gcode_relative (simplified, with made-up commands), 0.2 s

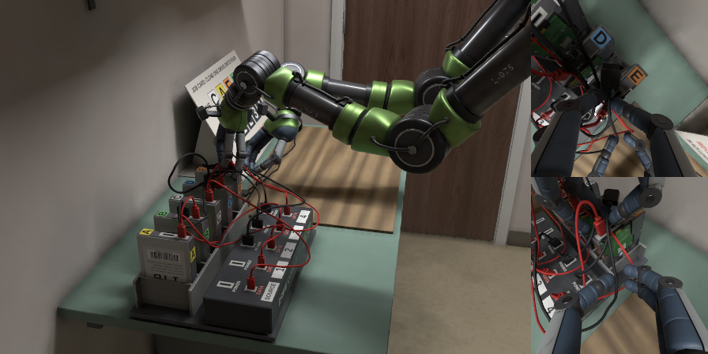R 672 -17 146, 45 56 -69, 78 -62 1, 12, tips 0 -15 146, 12 14 147, -12 14 147. L 726 44 175, 22 12 -97, 64 -77 5, 12, tips 0 -4 139, 12 -15 147, -12 -51 147. Base. Camera 318 1142 690, 24 -87 -43, -96 -26 -2

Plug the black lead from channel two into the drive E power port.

T1 G91 G1 X0.0 Y0.0 Z0.0 A0.0 B0.0 C0.0 S12.8
T2 G91 G1 X0.0 Y0.0 Z0.0 A0.0 B0.0 C0.0 S12.0
T2 M100 (index) 0.0 -1.1 0.0
